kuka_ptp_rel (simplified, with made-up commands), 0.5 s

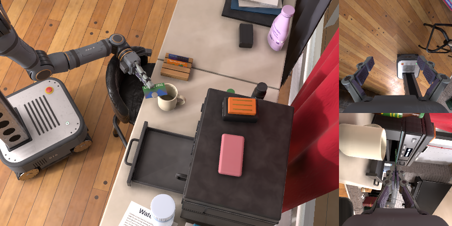R joints 8 0 70 -91 -85 6, 476 -443 134, 9 -100 -1, 10 0 100, 1. L joints 49 0 48 0 -97 0, 641 217 129, 0 0 -100, 0 -100 0, 106. Torso joints 738. Camera 122 -1111 1499, 24 35 -91, 85 -52 2

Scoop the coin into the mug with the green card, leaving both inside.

R: PTP_REL {A1 0.22, A2 0.08, A3 -0.49, A4 0.07, A5 0.01, A6 -0.46}
R: GRIP(0.0)
